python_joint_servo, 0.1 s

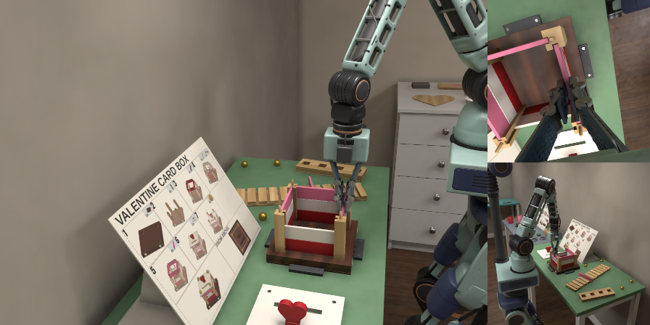R joints -18 26 30 123 -23 36 148, 317 279 950, 1 0 -100, -99 -12 -1, 5. Torso joints 408. Base. Camera 125 1183 1464, 41 -82 -40, -90 -42 -6
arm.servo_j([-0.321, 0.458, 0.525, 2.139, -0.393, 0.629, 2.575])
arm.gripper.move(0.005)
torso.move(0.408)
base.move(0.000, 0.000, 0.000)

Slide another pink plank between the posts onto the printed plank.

arm.servo_j([-0.321, 0.457, 0.525, 2.143, -0.394, 0.625, 2.575])
arm.gripper.move(0.017)
